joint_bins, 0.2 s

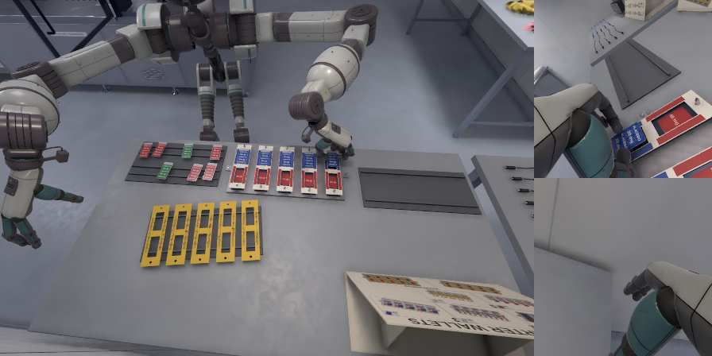R joints 131 45 -79 78 -122 87 -120, 948 -356 160, 0 0 -100, 86 -51 0, 119, tips 21 -14 152, 30 130 154, 6 130 155. L joints 150 63 -117 107 67 -103 120, 720 482 41, -1 2 -100, -15 -99 -1, 15, tips 25 -34 133, 26 -82 135, 9 -55 80. Torso joints 276. Base. Camera 1284 214 761, -57 2 -82, 8 100 -3

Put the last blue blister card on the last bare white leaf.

128 128 128 128 128 128 128 255 128 128 128 128 128 128 128 128 128 126 128 128 127 127 129 125 0 128 128 128 128 128 128 128 128 128 128 128 128 128
